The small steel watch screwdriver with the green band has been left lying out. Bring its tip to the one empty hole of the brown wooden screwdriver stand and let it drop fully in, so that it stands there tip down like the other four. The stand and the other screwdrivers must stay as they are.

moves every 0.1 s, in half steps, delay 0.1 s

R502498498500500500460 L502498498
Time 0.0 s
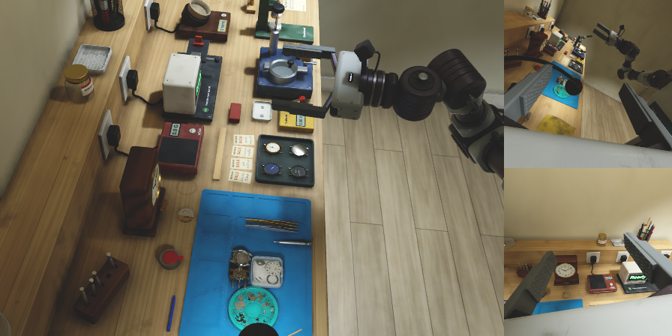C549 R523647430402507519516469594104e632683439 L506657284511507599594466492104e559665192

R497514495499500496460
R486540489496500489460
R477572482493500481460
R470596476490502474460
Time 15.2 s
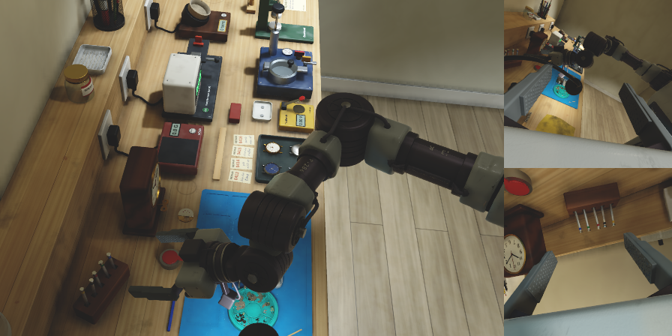C549 R470705368417550524472500404104e552654407 L506657284511507599594466492104e559665192

hold
hold
hold
hold
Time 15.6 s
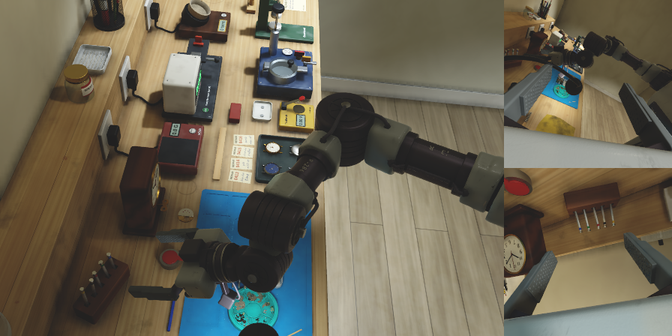C549 R470705368417550524472500404104e552654407 L506657284511507599594466492104e559665192

hold
hold
hold
hold
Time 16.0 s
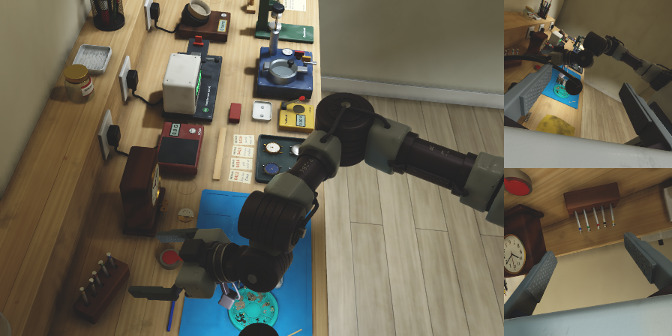C549 R470705368417550524472500404104e552654407 L506657284511507599594466492104e559665192

hold
hold
hold
hold
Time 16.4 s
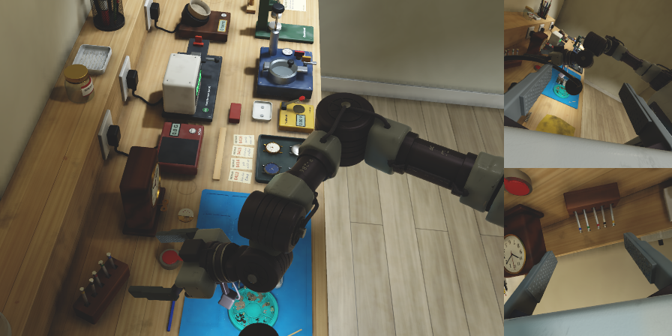C549 R470705368417550524472500404104e552654407 L506657284511507599594466492104e559665192

done
